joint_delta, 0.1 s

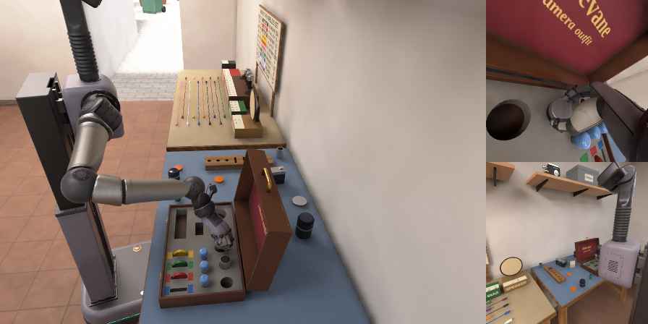R joints 120 111 43 109 36 64 -103, 355 -514 57, 0 -1 -100, 51 -86 1, 33, tips 13 15 104, 20 62 105, 5 60 105, -9 36 47. Torso joints 833. Base. Camera 153 -1141 803, 32 77 -56, 93 -36 4

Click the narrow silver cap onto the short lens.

R495512508503499498491486t502518496i499491498m499492498r500500500 B500500500
